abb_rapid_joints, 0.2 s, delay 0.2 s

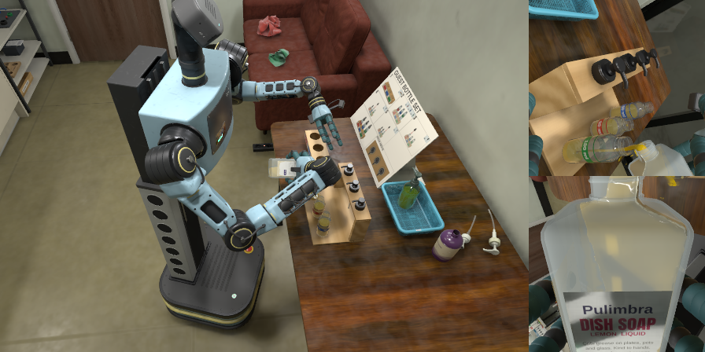R joints 28 4 -42 92 72 -101 129, 321 93 180, -50 56 -66, 15 -70 -70, 58, tips 18 -36 130, 19 37 131, -19 37 131, -19 -37 131. L joints -19 29 18 118 -92 68 -91, 434 232 206, 51 -75 -42, -21 -58 79, 112, tips 19 66 131, 19 -66 131, -19 -66 131, -19 66 131. Torso joints 711. Base. Camera 426 -781 1132, -15 64 -75, 97 23 0
T_ROB_R: MoveAbsJ [28.0,3.6,-42.2,92.5,71.7,-100.6,128.9], vmax, fine, tool0;
T_ROB_R: g_MoveTo 57.6;
T_ROB_R: Set_thumb [18.4,-36.5,130.1];
T_ROB_R: Set_index [18.6,37.3,131.3];
T_ROB_R: Set_middle [-18.6,37.3,131.3];
T_ROB_R: Set_ring [-18.6,-36.7,130.8];
T_ROB_L: MoveAbsJ [-18.9,28.8,18.3,118.3,-91.8,67.6,-90.8], vmax, fine, tool0;
T_ROB_L: g_MoveTo 111.7;
T_ROB_L: Set_thumb [18.6,66.1,131.0];
T_ROB_L: Set_index [18.6,-66.1,131.0];
T_ROB_L: Set_middle [-18.6,-66.1,131.0];
T_ROB_L: Set_ring [-18.6,66.1,131.0];
Set_torso [710.7];
Set_base [0.0,0.0,0.0];

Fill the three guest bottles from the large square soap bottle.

T_ROB_R: MoveAbsJ [27.9,3.7,-42.1,92.9,71.8,-100.7,129.1], vmax, fine, tool0;
T_ROB_R: g_MoveTo 42.9;
T_ROB_R: Set_thumb [18.4,-2.6,120.1];
T_ROB_R: Set_index [18.6,-11.7,110.3];
T_ROB_R: Set_middle [-18.6,-11.6,110.3];
T_ROB_R: Set_ring [-18.6,11.3,110.8];
Set_base [-0.1,-0.1,0.0];
